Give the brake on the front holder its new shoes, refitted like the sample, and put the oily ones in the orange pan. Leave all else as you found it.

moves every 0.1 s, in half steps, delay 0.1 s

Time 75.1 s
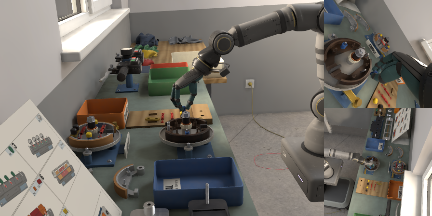C520 R507588508494600506402495483006t513530604i519548605m506549605e613530518

R483526632
R483532633
R483536633502500502500
R481538633
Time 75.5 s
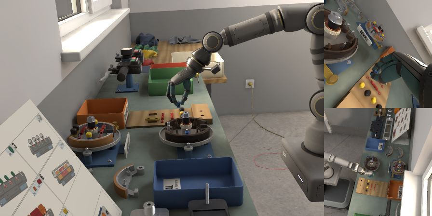C520 R504593531494600506402495483006t513530604i519548605m506549605e609531523

R482540629
R483542623e467526568
R488544602e472526563
R492542576
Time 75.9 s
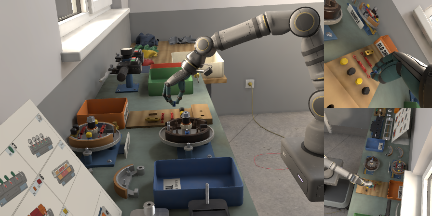C520 R501600553493600506402494483006t513530604i519548605m506549605e603535533

R494536544
R496530520
R499518506
hold
